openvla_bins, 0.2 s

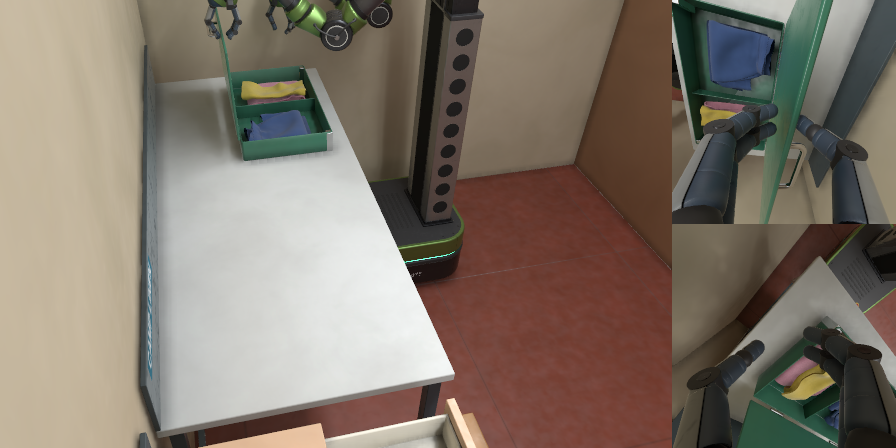R -211 -758 2381, -1 77 64, 88 31 -36, 42, tips 0 -31 146, 12 29 147, -12 29 147. L -343 -585 1890, -7 77 63, -94 16 -30, 18, tips 0 20 147, 12 -15 147, -12 -15 146. Base. Camera 1953, 1 -76 -65

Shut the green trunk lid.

128 128 128 128 128 128 86 128 128 128 128 128 128 128 128 128 141 126 131 127 123 133 31 128 127 129 128 128 128 128 128 128 128 128 128
